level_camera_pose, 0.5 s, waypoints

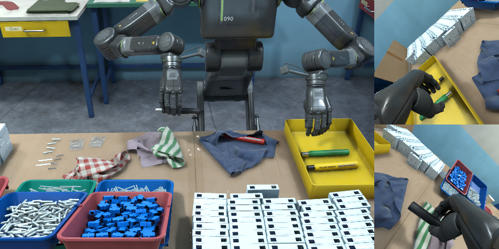R -40 667 1149, 1 100 -8, 1 -8 -100, 18, tips 15 27 125, 21 60 125, 4 60 126, -13 59 122, -28 57 109. L 390 705 1086, 0 100 0, 6 0 100, 29, tips 15 -25 125, 21 -69 126, 4 -69 126, -13 -70 121, -28 -71 109. Base. Camera 808, -1 53 85, 100 1 0
R490667537501600492501492400018t500500500i500500500m500500500r500500500l500500500 L597676522500600500506500600029t500500500i500500500m500500500r500500500l500500500 B500500500

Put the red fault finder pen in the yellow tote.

R490667537501600492501492400004t500514496i500491497m500498499r500497499 L576677529500600500518500598029
